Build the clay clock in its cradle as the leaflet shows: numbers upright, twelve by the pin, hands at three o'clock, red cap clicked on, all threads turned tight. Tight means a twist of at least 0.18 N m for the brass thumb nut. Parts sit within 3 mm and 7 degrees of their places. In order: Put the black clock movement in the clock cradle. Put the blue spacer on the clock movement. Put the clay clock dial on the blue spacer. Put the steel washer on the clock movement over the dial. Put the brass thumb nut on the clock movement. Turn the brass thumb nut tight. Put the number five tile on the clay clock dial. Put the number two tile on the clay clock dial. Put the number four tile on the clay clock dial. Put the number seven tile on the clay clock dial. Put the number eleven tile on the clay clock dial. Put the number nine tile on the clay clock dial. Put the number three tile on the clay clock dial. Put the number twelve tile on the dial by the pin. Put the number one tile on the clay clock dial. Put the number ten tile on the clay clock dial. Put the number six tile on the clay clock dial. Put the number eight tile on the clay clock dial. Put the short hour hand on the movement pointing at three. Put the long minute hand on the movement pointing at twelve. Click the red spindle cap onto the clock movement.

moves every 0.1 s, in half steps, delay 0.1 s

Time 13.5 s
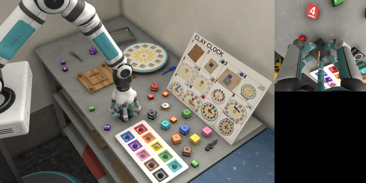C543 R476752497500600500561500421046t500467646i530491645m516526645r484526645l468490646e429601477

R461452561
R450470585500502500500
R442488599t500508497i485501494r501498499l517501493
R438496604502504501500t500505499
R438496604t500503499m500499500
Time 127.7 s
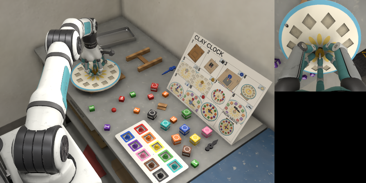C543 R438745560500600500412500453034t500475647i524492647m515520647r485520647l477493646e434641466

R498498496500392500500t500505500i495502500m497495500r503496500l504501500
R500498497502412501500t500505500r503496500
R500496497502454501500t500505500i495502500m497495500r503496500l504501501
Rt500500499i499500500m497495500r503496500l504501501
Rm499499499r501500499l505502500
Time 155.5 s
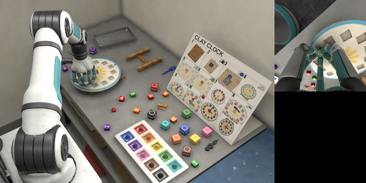C543 R429746542500600500584500555022t500480647i517494646m511515646r489515646l482494646e429621460

Rr499500500
Rt500499499i500500499m501500499r499500499l500500499
Ri501499500m501500500l499499500
Rt500498500i501499500m502501500r498501500
Rt500499500r498501500l499499500
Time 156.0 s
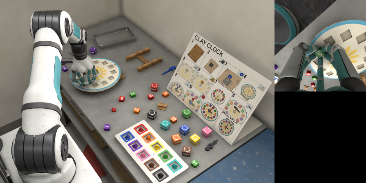C543 R429745542500600500584500555026t500478646i519494647m512517646r488517646l480493646e429621460

Rr499501500
Ri502499500m501501500l499500500
R504488495t500497500i505499500m502504500r498503500l496499500
R512470489t500495500i506498500m503505500r497505500l495499500
R531460476i505499500
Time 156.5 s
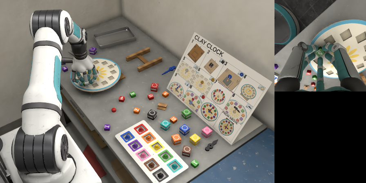C543 R429744541500600500584500555032t500475646i522493646m514520646r486519646l477492646e429620459

R556466458i503499500r498503501l497499501
R579478445
R595488435
R600494432
R602498430
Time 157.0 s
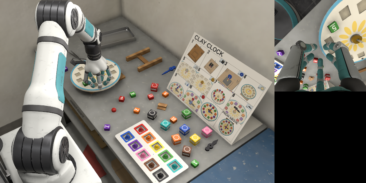C543 R448738529500600500584500555040t500472646i526491646m516523646r484523647l474491647e437609452

R602498430
R600498432
R595498435
R587500439
R575506447
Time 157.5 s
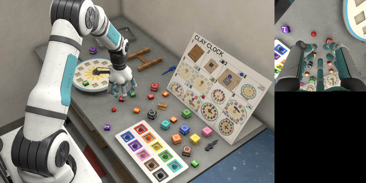C543 R475738511500600501584500555040t500472646i526491646m516523646r483523647l474491647e450602444

R562512457
R543520468
R526526480
R512522489
R504510495
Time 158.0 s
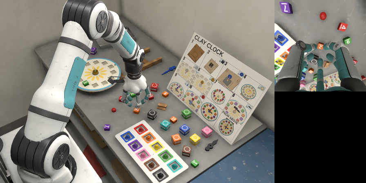C543 R488744503500600500584500555040t500472646i526491646m516523646r483523647l474491647e459603442

R500500497
hold
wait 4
R498512499t500503500i498501500m499498500r502498500l502501500
R500528500500504500500t500503499i496501498m498496498r503496498l505502498
R501538498t500501500i499500500m500499500r501499500l501500500
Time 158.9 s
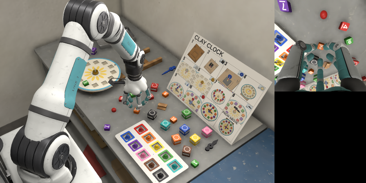C543 R488745503500600500584500555039t500473646i526492646m516522646r484523647l474491647e459605443

R500538497t500501499i498501499m499499499r501498499l502501499
R500534497t500505498i493502497m496495497r504494497l507502497
R498524499t500501501i499500501m500500501r501499501l501500501
R500514497t500502502i499500502m500499502r501498502l502501502
R500504497t500502502i499500502m500500502r501499502l501500502
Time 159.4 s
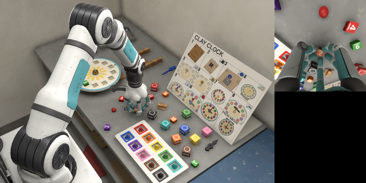C543 R488755503500600500585500553028t500477645i521493645m513518644r487517645l480493645e461611447

R500500497t500505500i496501500m498497500r503496500l504501500
R500500497t500506500i495502500m497496500r503495500l505502500
Rt500506500i495502500r503495500l505502500
Rt500502499i497501499m498498499r502497498l503501498
Rt500506496i492503495m495493495r506492494l509503495
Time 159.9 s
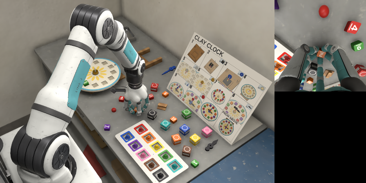C543 R488756503500600500585500553023t500481648i519494647m513517647r489515648l482494648e461612447

Rt500509493i486505491m491488491r509488490l514505491
Rt500510494i485505491m491487491r510488491
Rm491488492l513506492
Ri486505492l512506493
hold
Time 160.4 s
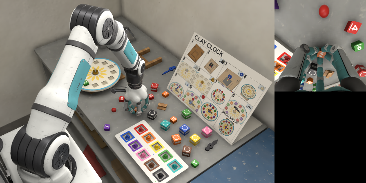C543 R488756503500600500585500553021t500483646i518494646m512517646r489514646l484494646e462612447

R498494499
R498476499
R496454502500498500500
R485432519500488500500
R473424540500474500500
R456442568500456500500r510489492l511507493
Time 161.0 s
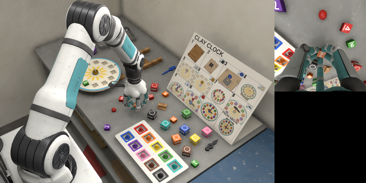C543 R487748505500600500583500556021t500483646i518494646m512517646r489514646l484494646e459607445

R441468591500444500500
R433488603500438500500
R435496604500436500500
R440498595500440500500
R444498586502444501500
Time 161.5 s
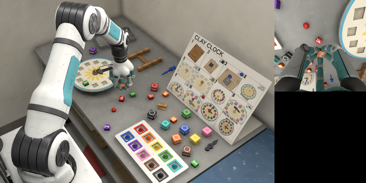C543 R472740529500600500545500589021t500483646i518494646m512517646r490514646l484494646e450613452

R450500573502452501500
R459504562502460501500
R470510545502470501500
R479514529503480500500
R489510514
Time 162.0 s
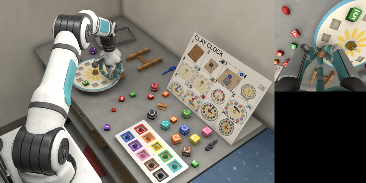C543 R460741548500600499505501600021t500483646i518494646m512517646r490514646l484494646e444627461

hold
R500498497500500500500
Rt500508496i486506491m492487492r511490492l511508493
hold
hold
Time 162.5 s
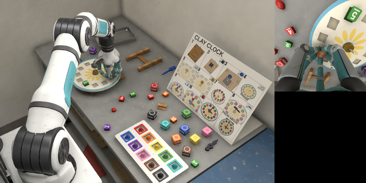C543 R458743550500600500501500600021t500483646i518494646m513517646r490514646l484495646e443629462

hold
hold
Rm490488492r509489492l510506494
hold
hold
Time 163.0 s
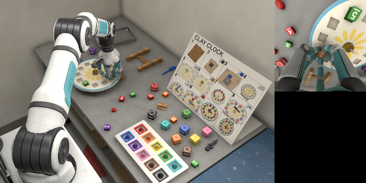C543 R458743550500600500501500600021t500483646i518494646m513517646r491515646l484495646e443629462

R500504497500504500500
R501510498500510500500
R501510498
R500504497
R500502497
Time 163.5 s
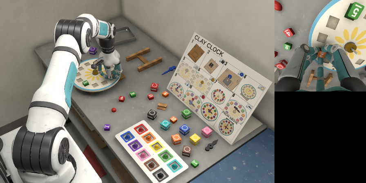C543 R459745550500600500506500600021t500483645i518494646m513517646r490515646l484495646e443631463

R500502497
R500502497t501507497i485507491r510488492
hold
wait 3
R500496497t500504498i492504496m495493496r505494496l505503497
Rt500500499i499500500m500499500r500499500l501500500
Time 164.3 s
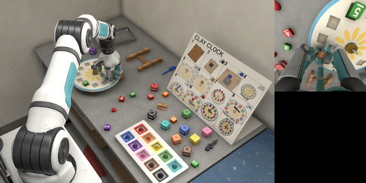C543 R459746550500600500506500600021t500483646i518494646m513517646r490515646l484495646e443631463

Rt500499500i501500500m500501500r500501500l499500500
Rr500501500
Rt500499500i500500499m500500499l499500499
Ri501500500m500500499r500501500l499500500
Rt500497500i502499500m501502500r499502500l497500500
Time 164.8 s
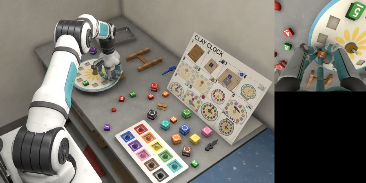C543 R459746550500600500506500600025t500481646i520493646m514519646r489516647l482494646e443631463

Ri502499499r498502499
Rm501501500
Rt500498500i501500500r498502500l498499500
Ri500500501m499499500
R500494497t500497500i502500501m500501500r498502500l497498500
R503480490502502501500t500495501i504499501m501503501r497504501l495498501
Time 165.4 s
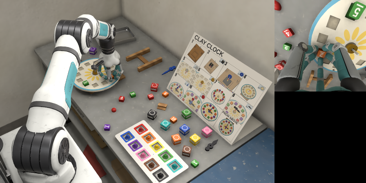C543 R459746550500600500506500600031t500477646i522493646m515520646r487519646l479493646e443631463

R506466479502504501500l495498501
R518460455500510500500m501502500
R530468430498516499500t500499500r499501500
R538482417500520500500
R538496417500520500500
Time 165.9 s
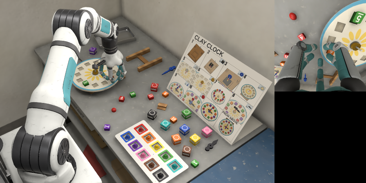C543 R464738539500600500514500599039t500472647i526492647m516523646r484523647l474491647e445620457

R533508427500518500500
R526516439500514500500
R517524460498510499500
R510526477
R503518490500502500500
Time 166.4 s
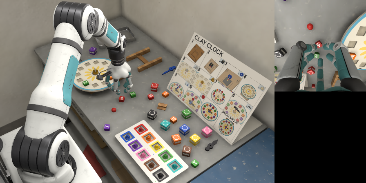C543 R471743524500600500528500596040t500472647i526492647m516523646r484523647l473491647e449611451

hold
hold
R500496497
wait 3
R501512498500502500500t500502500i498501500m499498500r501498500l502501500
R501528498500504500500t500504499i495502498m498496499r503496498l505502498
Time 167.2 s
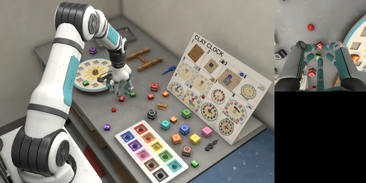C543 R471744523500600500528500596040t500472647i526492647m516523646r484523647l473491647e450611451

R501538498t500501500i498500500m500499500r501499500l501500500
R500538497500502500500m500499500r500499500l501500500
R500534497
R500524497t500501500i499501500
R500512497t500505500i495502500m497497500r502497500l504501500
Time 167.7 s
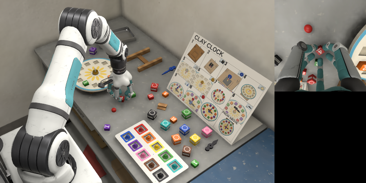C543 R471754523500600500530500595035t500474647i524492647m515520646r485521646l476492646e451618455

R500504497
R500502497t500505500i495502500m497497500r503497500l504502500
Rt500505500i495502500m497497500r503497500l504502500
Rt500505500i494502500m498496500r503496500l504502500
Rt500499500i499500499m501500500r499500500l502501500
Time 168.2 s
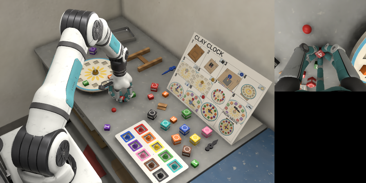C543 R471756523500600500530500595026t500480647i519494647m512517647r487518647l480494647e451619456

Rt500504497i493502496m497495497r503495497l506501497
Rt500509495i488504493m493490494r507490494l511503494
Rt500512494i484505491m491487492r510487492l515504492
Rr509487492l514504492
hold
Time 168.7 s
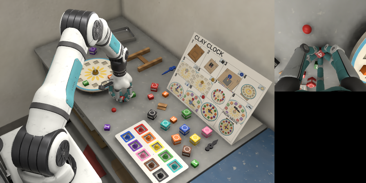C543 R471756523500600500530500595022t500481646i517495647m511516646r489516646l482494646e451619456

Rm494488493r505488493
R498494499m497488494r501489495
R498478499
R496458499500502500500m499488494r500488495
R483438505500510500500
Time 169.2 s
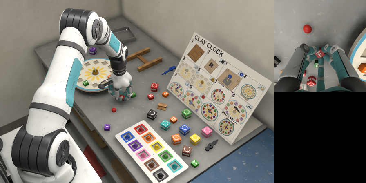C543 R471753523500600500530500595020t500481646i517495647m508516645r492516645l482494646e451618455

R466428514500522500500
R440440527500540500500i485502492m501489496l514503492
R419462538500554500500
R412482540500558500500r500489496
R418494539500554500500
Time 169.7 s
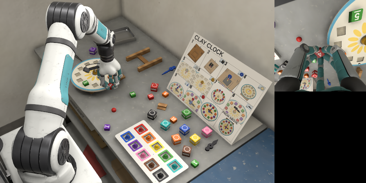C543 R457740531500600500560500580020t500480647i517496646m509515645r491515645l482495646e444611453

R428502532500548500500
R440504527502540501500t500513493i484502491m501489496r499489496l515502492
R456510516502530501500
R470512512502520501500
R485508506502510501500
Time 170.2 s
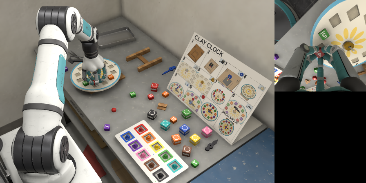C543 R441742538500600500585500553021t500480647i517495646m509515645r490515645l482495646e435616457

hold
R500498497
Ri484502491m501489496r499490496
hold
hold
hold
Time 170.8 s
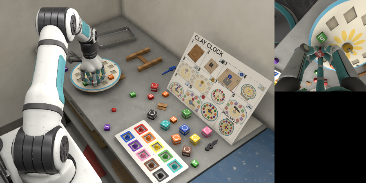C543 R439743539500600500586500551021t500480647i517495646m510515646r490515646l482494646e434617458

hold
Rt500515492i485500492m495492495
Rt500510495i491497496m492498497r503494497l512502494
Rt500509495r504493496
Rt500508496m494500498r505491495
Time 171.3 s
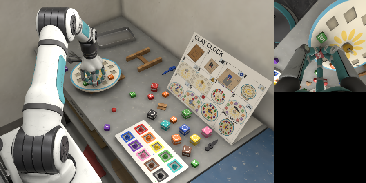C543 R439743539500600500586500551020t500484645i515497645m513510644r486516647l480493647e434617458

R500498497500498500500t500507496i490497496l513503494
R498500499501486498500
R496504499501472498500i491497496m496498498l513505493
R494506498498466499500l515506492
R497506498498468499500
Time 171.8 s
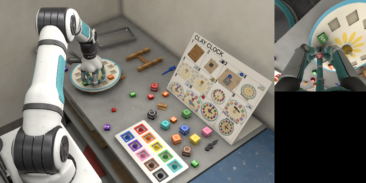C543 R439743539500600500580500560020t500483645i515496646m511511644r487516647l480493647e434618458

R498504499500480500500i491496496m496497497r505491495l514506492
R498502499502492501500
R500502497t499508496i489497495m495495496r507489494l516506491
R500504497t499509496i487498495m494494496r507487493l516506491
Rt499509495i487498494r507486492l517507490
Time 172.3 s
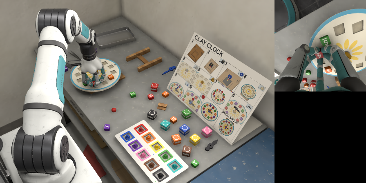C543 R439745539500600500570500572020t500484645i516496646m512511644r488517646l480494646e434619459

Rt499509495
Rt499509495m493495496
Rt499509495
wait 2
Rt500505497i494499497m497497498r503493496l509504495
R500496497t500500501i499500500m500499500r500499500l501500500
Rt500499500i501500500m500501500r500501500l499500500
Rm500501500r500501500
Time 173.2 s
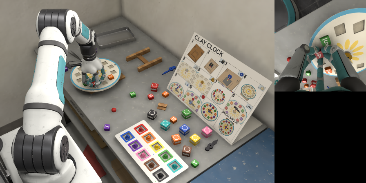C543 R439745539500600500570500571021t500482647i516496647m513510644r488517647l479493647e434619459

Rt500500499i501499499r499500499l500500499
Rt500499500m500501500r499500500l499500500
Rt500497500i502498500m501503500r498502500l498499500
Rt500498500
Rm501501500r499501500
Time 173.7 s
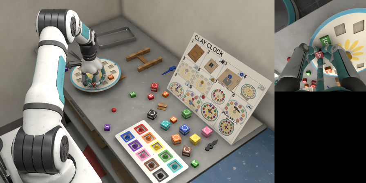C543 R439745539500600500570500571026t500480646i518495646m514512644r486519647l477493647e434619459

Rr500499500l501500500
Rm500499500r501499500l502501500
R500496497i502499501l501501500
R502480488t500495500i509497501m502505501r498503500l497499500
R506464474t500494501i511496501m502508502l496498500
R515460443500502500500t500494500i508497500m502508502
R523470413t500497500i502499500m501506501
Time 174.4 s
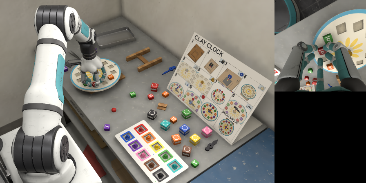C543 R440741536500600500570500571035t500474646i527492647m516518646r485521647l475492647e434615457

R529482390500504500500r499501500l499500500
R533492378
R534498374498504499500i499500500
R533498375498504499500
R531500384
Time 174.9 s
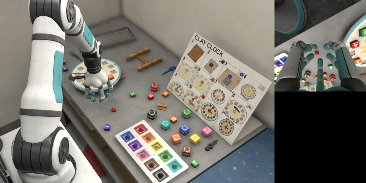C543 R448738506500600501573499569040t500472646i527491647m517522646r484523647l474491647e438597443

R529502393499504502500
R524508409
R519516428
R513524452498502499500
R508528471
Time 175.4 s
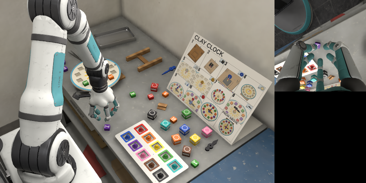C543 R455741482500600500574500567040t500472646i527491647m517522646r484523647l474491647e442589433

R501518486
R499506494
hold
hold
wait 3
R500512500500506500500t500502500i497501500m498498500r502498500l502501500
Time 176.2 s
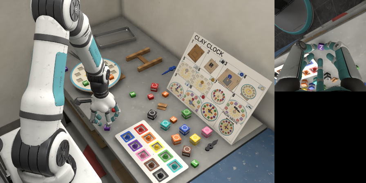C543 R455744479500600500575500567040t500472646i527491647m517522646r484523647l474491647e444591434

R502528501500512500500t500502499i496501498m497497499r503496498l505502498
R502538501500512500500t500501500i499500500m499500500r501499500l502500500
R500538500i498501500m499499500r501499500l502500500
R500532500t500504499i494502498m496495498r504495498l506502498
R500524497t500502500i499501500m499499500r501499500l501501500
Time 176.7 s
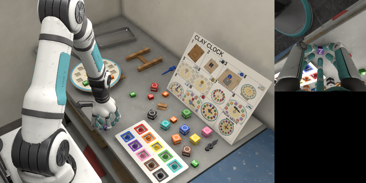C543 R456753480500600499579500561035t500474646i524492646m515520646r485520646l477492646e445596440

R500514497t500503501i497501501m498498501r502497501l503501501
R500506497t500503501m499498501l502501501
Rt500504501i496501501m498497501r502497501l504501501
R500500497t500505500i495501500m498496500r503496500l505502500
Rt500500499i495502500m500499500r500499500l505502500
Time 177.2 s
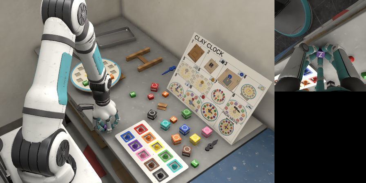C543 R456756480500600500579500561026t500479647i519494647m512517647r488517647l481494647e446599442

Rt500503498i496502498m497496498r503496498l504501498
Rt500508496i491503494m494492494r506491494l509503494
Rt500512495i486505491m490487492r510486491l514505491
Rt500511495i485505491m490487491r510486491l515505491
Ri486505492
Rm491487492l514505492
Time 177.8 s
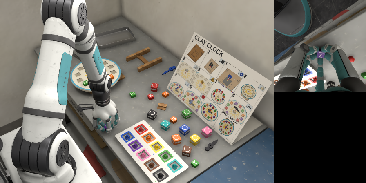C543 R456756480500600500579500561022t500481646i517494646m511516646r489516647l483494646e446599443

hold
R500494497
R500476497
R498454499
R493430509500498500500
R486418524500494500500
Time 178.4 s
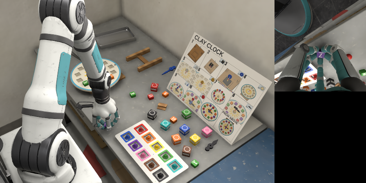C543 R456751480500600500579500561022t500481646i517494646m511516646r489516647l484494646e445596439

R471428556500486500500
R457450586500478500500
R449476603500472500500
R447492606500470500500i487506493l513506492
R445498607502472501500
